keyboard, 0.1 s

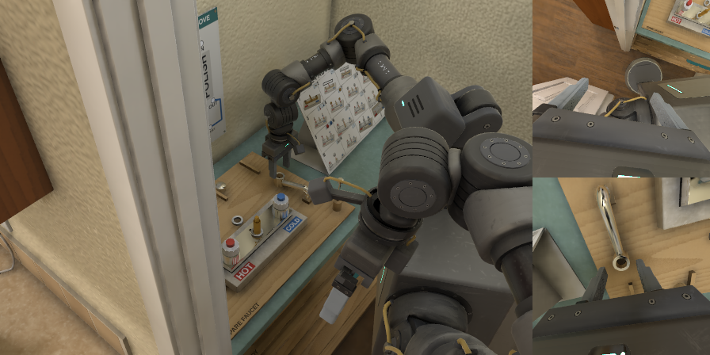R 35 1056 1141, 0 100 0, -64 0 -76, 52. L 110 575 400, -21 98 2, 55 10 83, 110. Base. Camera 1129, 0 69 72, 100 0 0

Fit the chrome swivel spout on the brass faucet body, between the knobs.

R> f7
